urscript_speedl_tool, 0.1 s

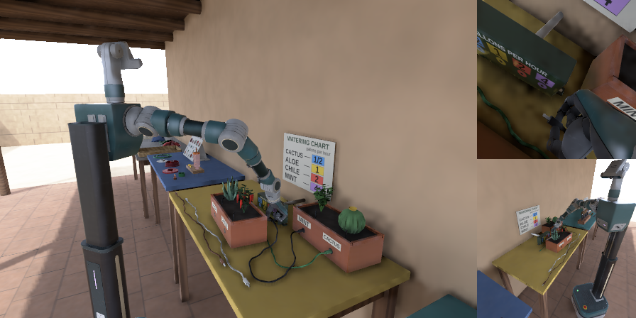R 154 585 1149, -36 93 0, 86 33 40, 2, tips 19 34 106, 19 56 107, 7 45 63, -10 43 56, -22 41 51. Base. Camera 626, 0 23 97, 100 1 0

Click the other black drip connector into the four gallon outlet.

speedl(in_tool([0.022, 0.005, 0.006, -0.01, 0.01, 0.37]), a=5)
rq_move(255)
set_thumb([0.000, 0.000, 0.000])
set_index([0.000, 0.000, 0.000])
set_middle([0.000, 0.000, 0.000])
set_ring([0.000, 0.000, 0.000])
set_little([0.000, 0.000, 0.000])
set_base([0.000, 0.000, 0.00])
